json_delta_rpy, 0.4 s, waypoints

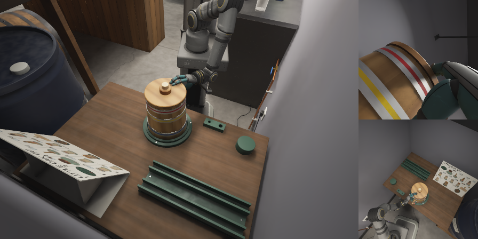R 486 -63 975, 58 -71 -39, 37 -20 91, 81, tips 12 -16 100, 17 95 100, 4 95 102. Base. Camera 1113 24 1557, -62 -7 -78, -13 99 2

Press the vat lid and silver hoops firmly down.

{"arm": {"position": {"x": 0.2, "y": 0.7, "z": 2.3}, "rotation": {"roll": -0.7, "pitch": 0.4, "yaw": 0.0}, "thumb": {"thumb_x": 0.8, "thumb_y": 6.0, "thumb_z": 2.0}, "index": {"index_x": 0.1, "index_y": -4.4, "index_z": 1.7}, "middle": {"middle_x": 0.0, "middle_y": -0.5, "middle_z": -0.4}}, "base": {"forward": 0.0, "left": -0.1, "turn_left": 0.0}}
